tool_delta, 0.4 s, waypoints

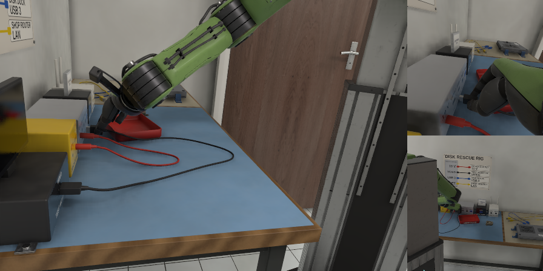R -218 229 656, -53 83 14, -9 -23 97, 0, tips 16 36 124, 17 56 125, 6 44 64, -10 41 57. Base. Camera 268, 3 33 95, 100 -10 0

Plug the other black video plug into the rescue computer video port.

R500502448498499476500t502516494i502484493m500501499r500501499 B500500500
